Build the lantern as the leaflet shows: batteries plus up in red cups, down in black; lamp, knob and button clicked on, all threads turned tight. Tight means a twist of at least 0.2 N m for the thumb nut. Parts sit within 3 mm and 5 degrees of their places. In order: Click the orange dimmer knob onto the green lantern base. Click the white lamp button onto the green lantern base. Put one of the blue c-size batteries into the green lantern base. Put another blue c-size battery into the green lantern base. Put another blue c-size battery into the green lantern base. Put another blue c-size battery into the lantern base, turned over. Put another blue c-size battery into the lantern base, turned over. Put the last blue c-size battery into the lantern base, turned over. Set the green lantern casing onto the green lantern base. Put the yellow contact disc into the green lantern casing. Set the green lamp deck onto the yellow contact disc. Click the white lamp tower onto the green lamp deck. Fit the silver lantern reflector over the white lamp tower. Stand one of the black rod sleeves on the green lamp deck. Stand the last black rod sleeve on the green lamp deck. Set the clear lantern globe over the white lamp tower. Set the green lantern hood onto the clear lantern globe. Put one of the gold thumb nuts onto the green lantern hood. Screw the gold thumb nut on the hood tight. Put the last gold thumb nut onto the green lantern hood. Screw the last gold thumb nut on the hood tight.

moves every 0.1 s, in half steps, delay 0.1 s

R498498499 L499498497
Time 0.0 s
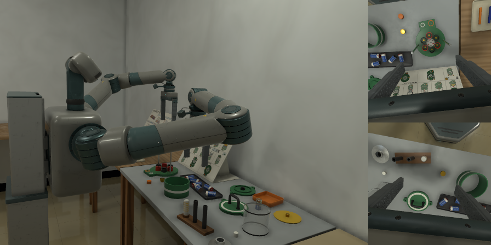C509 R516585544500600500450500587128e537530463 L480565674500600500450500587128e396512671

R498496499 L498494499
R498486499e501490503 L498484499e506488499
R499472497e502476501 L497470498e506474499
R499454497e502460501 L498454496e506458499
R498442496e501448503 L498440496e507448497
R497432498e501442503 L499432497e509444497
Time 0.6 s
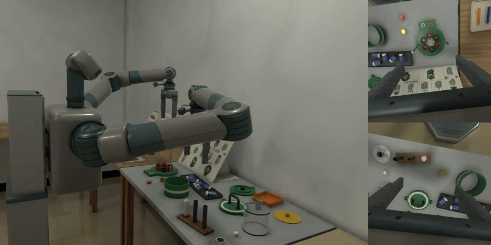C509 R516581544500600500450500587128e537527463 L480562674500600500450500587128e396509671

R498434499e501442503 L498434499e508444498
R498436499e501444503 L499436497e508444498
R498442499e501446503 L498440499e506444499
R498442499e501446503 L499442497e507444497
R499446497e502450501 L499446497e506448499
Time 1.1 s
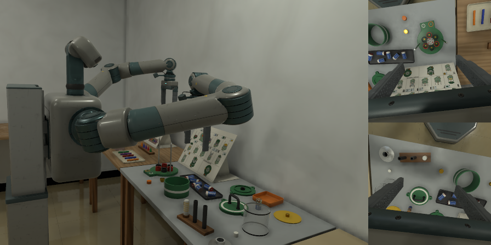C509 R516568544500600500450500587128e537515463 L480548674500600500450500587128e396497671

R499444497e502448501 L498444496e507448500
R499442497e502448501 L498442496e507446500
R498442499e501446503 L498440499e506444499
R497444498e501448503 L498444499e506446499
R497446498e501448503 L498444499e506446499
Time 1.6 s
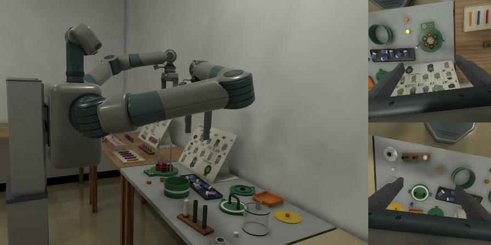C509 R516556544500600500450500587128e537503463 L480537674500600500450500587128e396485671

R499448497e502448501 L498446496e507448500
R499454497e502452501 L498452496e506450502
R499466497e502464501 L498466496e506462502
hold
hold
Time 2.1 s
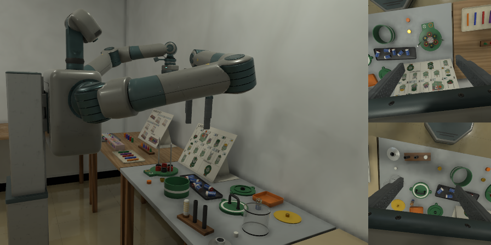C509 R516547544500600500450500587128e537492463 L480527674500600500450500587128e396475671

hold
hold
hold
hold
B504503505
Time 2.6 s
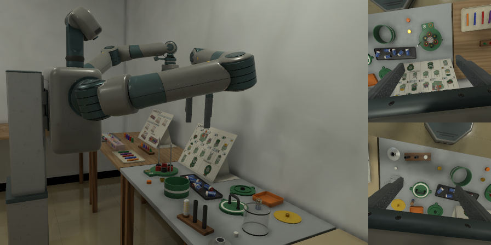C509 R516546544500600500450500587128e537492463 L480527674500600500450500587128e396474671

B514511518
B526521533
B536529545
B542534553
B544536555
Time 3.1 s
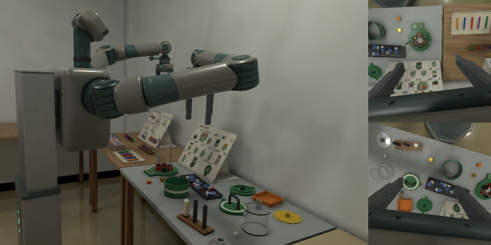C509 R518546570500600500442500581128e545492486 L469526696500600500442500581128e388474682

B540533551
B532527542
B522518529
B510508514
hold
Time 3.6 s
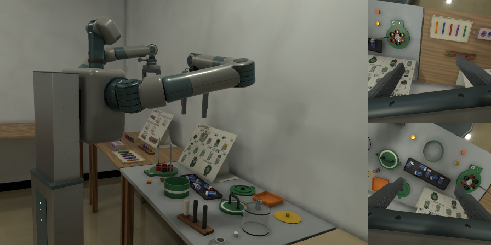C509 R514546610500600499430501572128e555491534 L447527728500600499430501572128e367473702

hold
L502496496
hold
hold
hold
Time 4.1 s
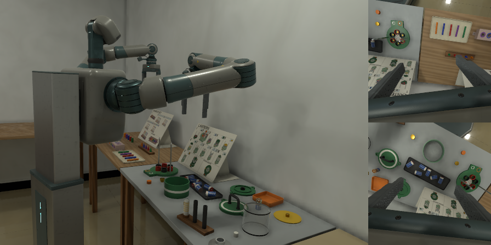C509 R515546609500600500430500572128e555491536 L447526727500600500430500572128e367474703

hold
hold
hold
hold
hold
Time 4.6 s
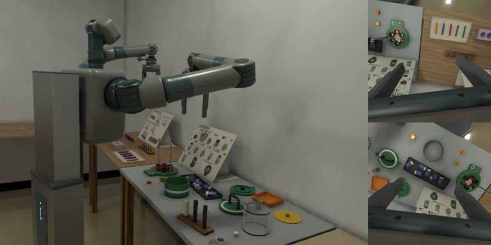C509 R515546609500600500430500572128e555491536 L447526727500600500430500572128e367474703

hold
R507510478 L500516479500500500460
R516522454 L503534458500500500460
R528536425 L506560431500500500460
R536546405 L510576414500500500460
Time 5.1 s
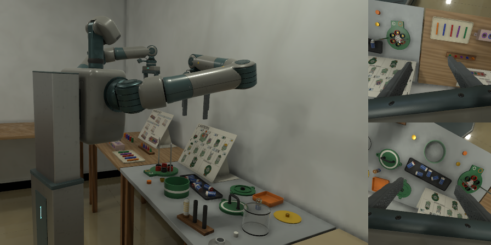C509 R516548606500600500430500572128e556493533 L448530724500600500430500572088e366474703

R541554392 L511588403500500500460e498522510
R543558388 L509592399500500500489
R543558388e498544371 L510592396
R540556391 L508594397
R533548404 L509596399
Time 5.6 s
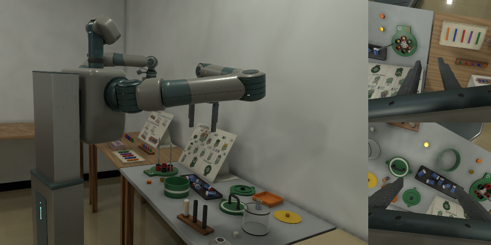C509 R525560584500600500430500572128e559502510 L450548704499600501430499571042e365479705

R526538424 L509594399e532524509
R516524451 L509596399e542524508
L509594399e551522506
L508596400e561526505
L508594400
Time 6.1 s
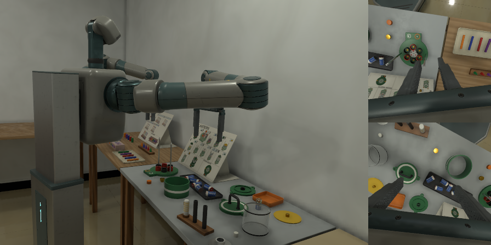C509 R530566572500600500430500572128e556508492 L453568684499600501430499571042e372483707

L508596400
L509594399
L509594399
L509594399e593544493
L508596400
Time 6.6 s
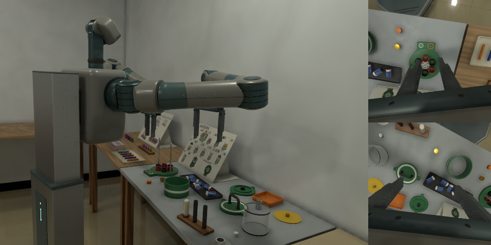C509 R530566572500600500430500572128e556508492 L455588663499600501430499572042e387490707

L508596400
L508594400
L508594397
L508594400
L508594400
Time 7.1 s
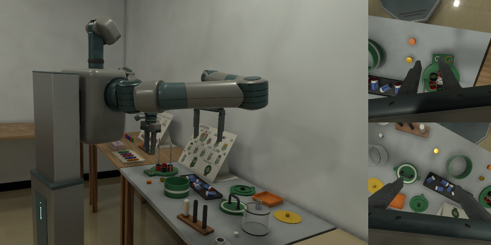C509 R530566572500600500430500572128e556508492 L458609643499600500430499571042e409502703

L506590410e589584459
L506582422
L505570448
L501558470
L498538489
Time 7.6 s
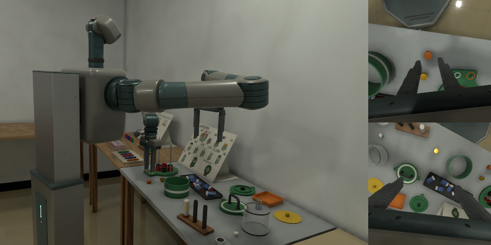C509 R530566572500600500430500572128e556507492 L459626626499600500430499572042e427519695

hold
hold
hold
hold
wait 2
R494496500 L494496500
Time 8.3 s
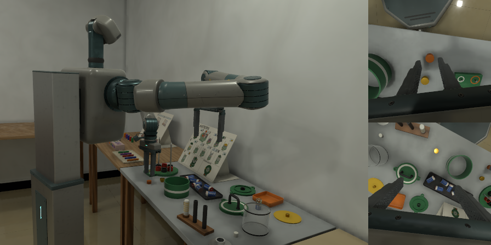C509 R530566572500600500430500572128e556507492 L459630626500600500430500572042e428524694

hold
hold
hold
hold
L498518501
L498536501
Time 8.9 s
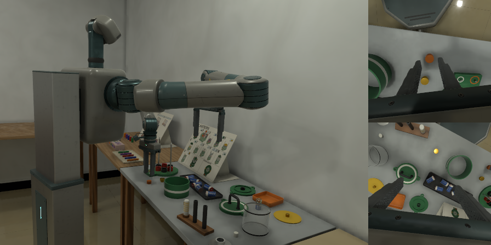C509 R529566572500600500430500572128e556507492 L459630625500600500430500572042e428524694

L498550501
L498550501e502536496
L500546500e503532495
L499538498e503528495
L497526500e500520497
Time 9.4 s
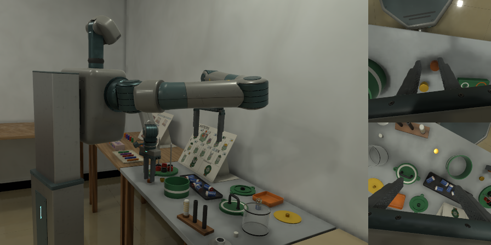C509 R529566572500600500430500572128e556508492 L459639626500600500430500572042e428531693

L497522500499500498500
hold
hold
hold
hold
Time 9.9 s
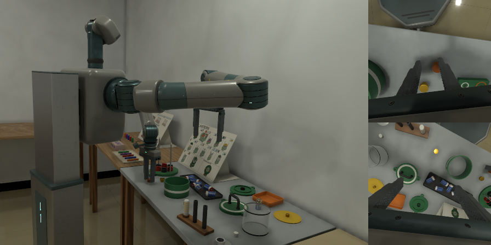C509 R529566572500600500430500572128e556508492 L459639626499600502430498572042e429531693

L497500500
L497482500
L498464507
L498452515
L497456527
L498470531e476464518
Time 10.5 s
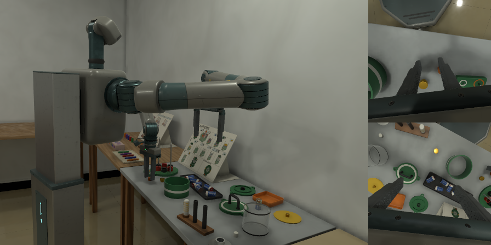C509 R530566572500600500430500572128e556508492 L460635627500600500430500571042e427528694

L500484527
L499494517
hold
hold
L497498500
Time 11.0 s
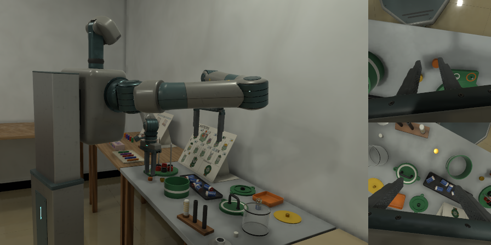C509 R529566572500600500430500572128e556508492 L460632632500600500430500572042e424523697

hold
L497488508
L499472523
L499470533
L499490533
L499508523
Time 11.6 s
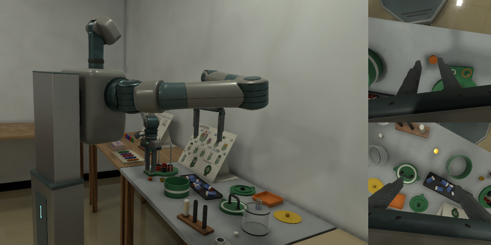C509 R529566572500600500430500572128e556508492 L460628635500600500430500572042e422520698

L498512513
hold
hold
hold
L497518500
L496536501
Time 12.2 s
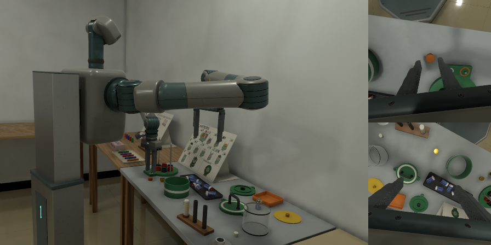C509 R529566572500600500430500572128e556508492 L460630637500600500430500572042e420521700

L496550501
L496550501e508532493
L496546501e509528492
L497538500e506524495
L498526501e502522496
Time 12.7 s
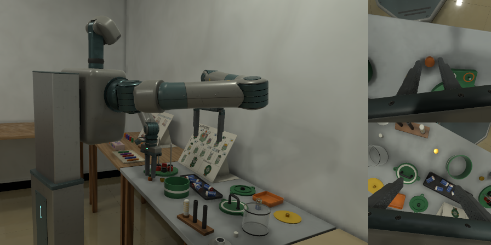C509 R529566572500600500430500572128e556508492 L459638637500600500430500572042e421527699

Le500514497
hold
hold
L497498500
hold
L497498500500502500460
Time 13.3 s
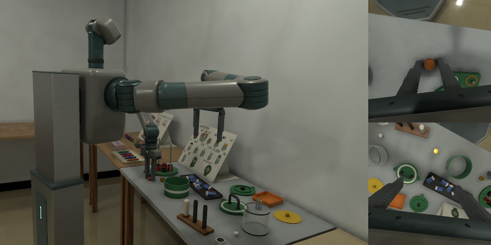C509 R529566572500600500430500572128e556508492 L460642638500600500430500572042e421529698

L497498500500502500460
L497498500500500500475
hold
L497488500
L497468503
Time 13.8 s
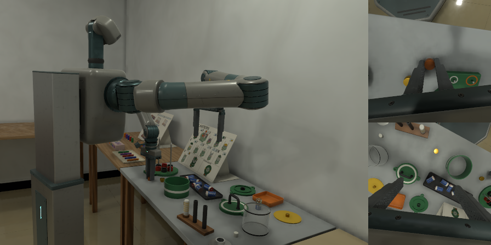C509 R529566572500600500430500572128e556508492 L459642638500600500430500572025e421529698

L495448518
L486440544
L478444575
L471454600
L469466613e394470543
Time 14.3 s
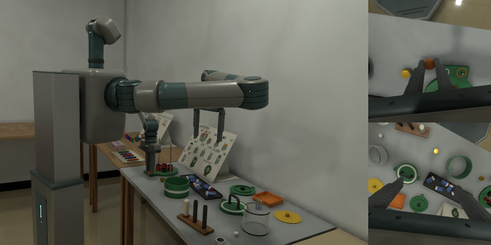C509 R529566572500600500430500572128e556508492 L458633643500600500430500572025e415522702

L469482613e394488537
L473502590e420504525
L481522560e457516511
L490530530e483520505
Le497520500
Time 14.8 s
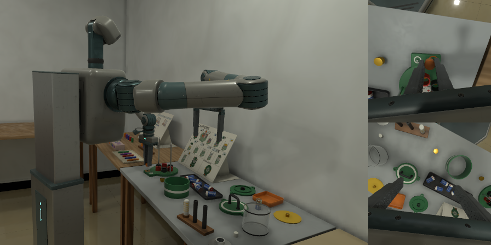C509 R529566572500600500430500572128e556508492 L452630664500600499430500572025e396518709

hold
hold
R497498500
hold
L499500498
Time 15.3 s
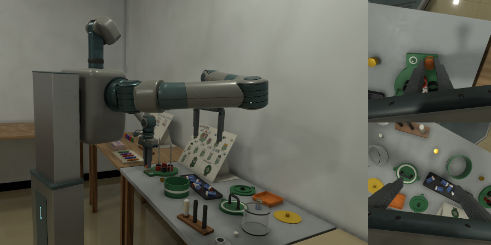C509 R529566572500600500430500572128e556508492 L452633665500600500430500572025e395521709

L500504500
L500508503
L500510503
L500510503
L498510501
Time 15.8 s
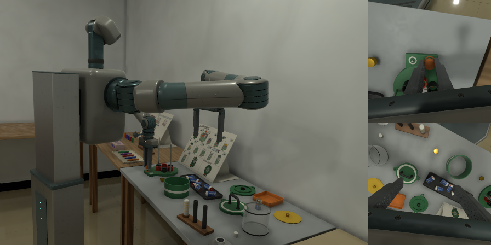C509 R529566572500600500430500572128e556508492 L452634665500600500430500572025e395521709

L498512501
L497512500
L499512498
L499512498
L499510498
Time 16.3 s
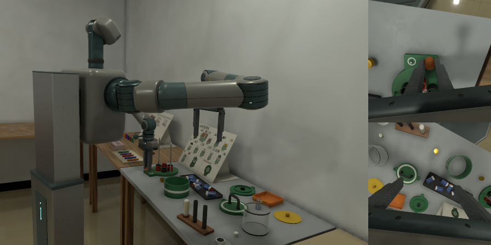C509 R529566572500600500430500572128e556508492 L452637666500600500430500572025e395523709

L497508500
L497498500
hold
hold
hold
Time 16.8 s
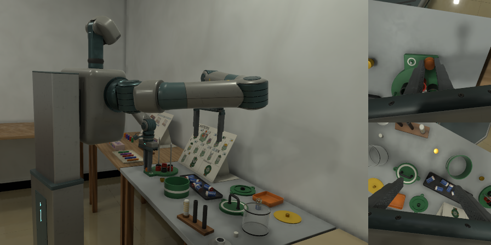C509 R529566572500600500430500572128e556508492 L452638666500600500430500572025e395524709

hold
hold
L499504498
L499510498
L499514498
L499518498
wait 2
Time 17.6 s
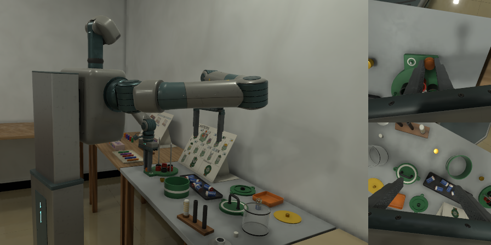C509 R529566572500600500430500572128e556508492 L452638665500600500430500572025e396524709

L497514500
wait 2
L497504500
L497496500
L497494500
hold
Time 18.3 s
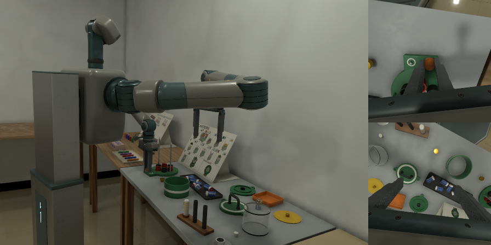C509 R529566572500600500430500572128e556508492 L452638666500600500430500572025e396525709

hold
R503512479500512500460 L499496498
R511530458500526500460 L499500498500500500513
R523554432500536500460
R528570414500540500460 L499496498
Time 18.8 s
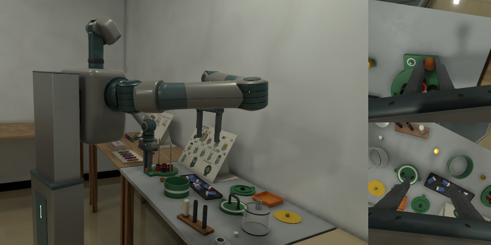C509 R530568570500600500434500575088e555509489 L452638666500600500430500572038e395525709

R533580402500540500463 L499476498
R533582399500542500500 L494452502
R535584397499542498500 L481432514e468450509
R535582397500542497500 L465422530e445438513
R535582397500540497500 L444414549
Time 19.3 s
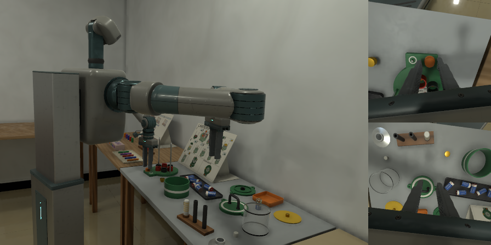C509 R537584551499600500459500591034e546517466 L452632666500600500430500572038e393521709

R534582396500540500500 L431410564
R534582396500540500500 L422406569e366452511
R535582397499540498500 L417406573e357468503
R535584397499540498500 L417406573
R535584397499540498500 L416406574
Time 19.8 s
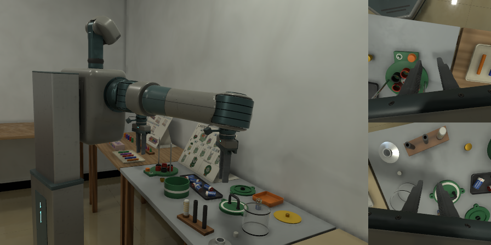C509 R545601530499600500487500599034e532519447 L439614678501600500430500572038e370509712

R535584397500540497500 L417406573
R535582397500540497500 L417404573
R533578407500540497500 L417404573
R528574420500538500500 L419404574e389484467
R518566444500526500500e493506495 L419406574e397488465
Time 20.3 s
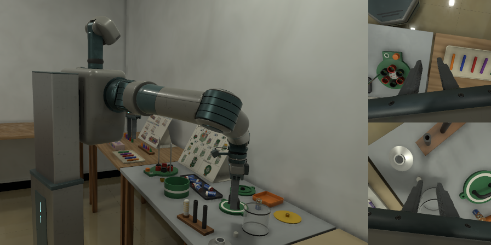C509 R553619509500600500516500599034e522518437 L422594693501600500430501572038e341504708

R509554468 L419406574e407496464
R502536487 L419406574e419502465
L419408571501500502500e424506465
R499504498 L428418563
L441434551
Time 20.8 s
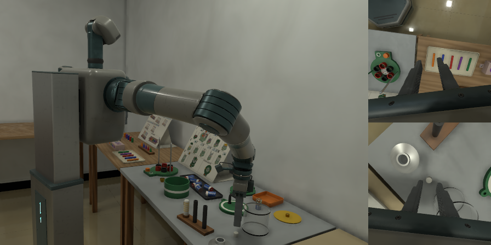C509 R555630502499600500527500596034e522519437 L406575708501600500430501572038e320504700

L462458533
hold
hold
hold
hold
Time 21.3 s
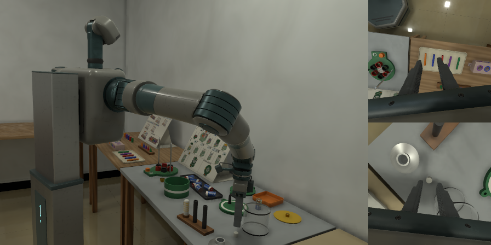C509 R555630502500600500527500596034e522519437 L398567715501600500430500572038e315505697

hold
R497516497499502498500 L497498500
R496536498
R495550497
R496550498
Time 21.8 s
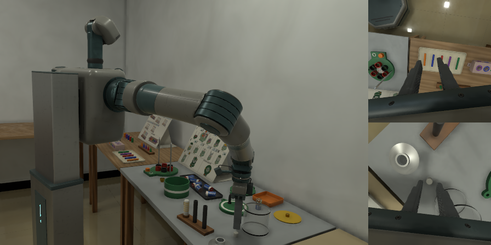C509 R555633502500600500528500596034e523519438 L398566715500600500430500572038e315505697

R497544497
R497538500
R499524498
R499512498
hold
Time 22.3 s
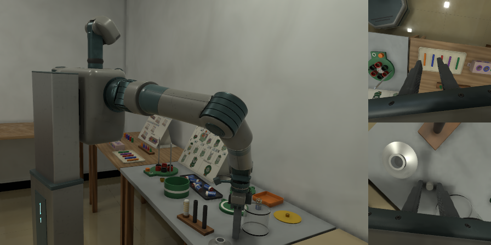C509 R555642501500600499528501596034e527521442 L398566715500600500430500572038e315505697

hold
hold
R497498500502500499466
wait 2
R499498498500500500500
R498488501
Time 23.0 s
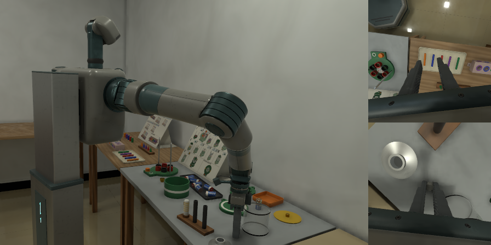C509 R555642501501600500528500596017e527521441 L398566715500600500430500572038e315505697

R497466503 L499498498
R486452520
R467450550
R449458582
R437466604
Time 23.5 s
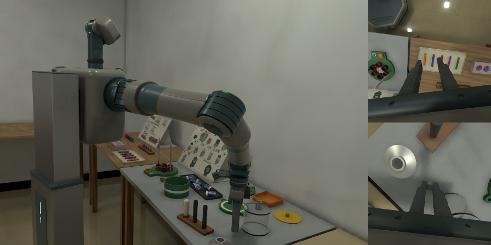C509 R553636504501600500528500596017e525520440 L398566715500600500430500572038e315505697

R429470613
R426472616
R424472617
R424470617e572522594
R424470617
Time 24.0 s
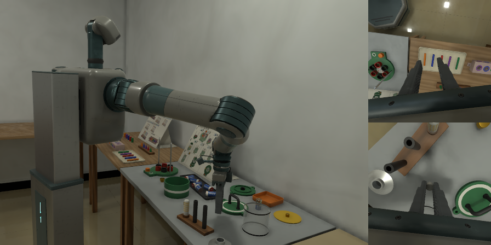C509 R539630527501600499528500596017e536524451 L398566715500600500430500572038e315505697

R427470617
R427472617
R426472616
R424470617
R426470616e552516659
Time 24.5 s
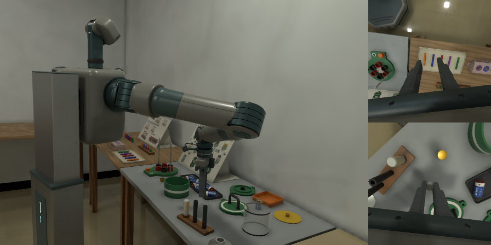C509 R524624551501600500528500596017e550529476 L398566715500600500430500572038e315505697

R424472617
R426474616
R424480617
R424486617
R426492618e494520673
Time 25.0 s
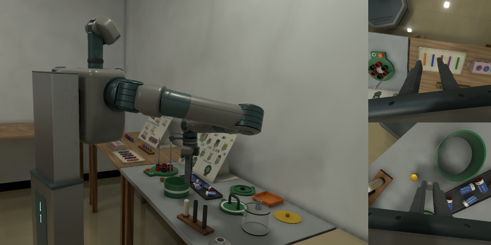C509 R509619576501600499528500596017e559533510 L398567715500600500430500572038e315505697

R424496620e485518668
R426498618e474516661
R424498617e465516654
R424502617501500502500e455520646
R426506618e448520638
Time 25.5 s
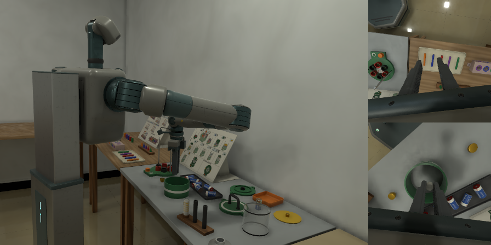C509 R493618600501600499528501596017e555537545 L398567715500600500430500572038e315505697

R424514617e442522631
R427518617
R426522616
R426524616
R427526614
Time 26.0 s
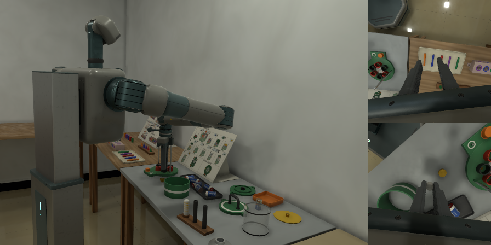C509 R478621625500600499528501596017e543541573 L398567715500600500430500572038e315504697

R429526616
R432528610
R435528602
R448534580
R467540553
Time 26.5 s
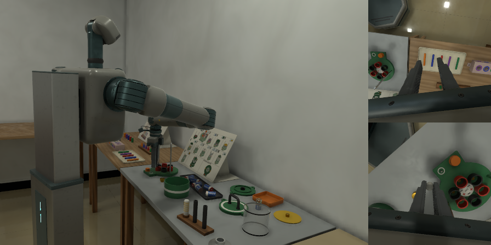C509 R463627649500600498528502596017e525546593 L398567715500600500430500572038e315504697

R486538526
hold
hold
hold
hold
